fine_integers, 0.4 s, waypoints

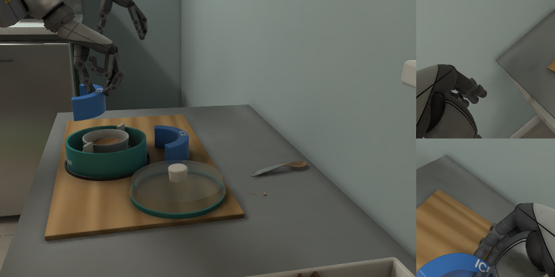R 522 40 889, 0 1 -100, 100 7 0, 16, tips 16 34 134, 26 65 136, 6 66 135, -11 45 63. L 540 389 956, 0 0 -100, -100 0 0, 104, tips 9 10 133, 25 -112 135, 6 -113 135, -11 -113 131. Base. Camera 657 -864 1118, 11 93 -36, 99 -11 2
52241,3993,88868,-21369,-22982,-111,1566,1574,3362,13448,2582,6522,13577,633,6575,13544,-1107,4459,6276,53983,38931,95646,22204,-22192,-11,10370,876,1001,13306,2487,-11242,13486,649,-11263,13530,-1133,-11324,13129,0,0,0

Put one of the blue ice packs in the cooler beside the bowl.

56681,-4969,89383,-24671,-19455,-2,107,1771,5247,12848,2391,5500,13251,602,5869,13248,-1107,4554,6072,54017,38899,95628,22215,-22201,-3,10370,875,1001,13306,2487,-11242,13486,649,-11263,13530,-1133,-11324,13129,8,3,-3
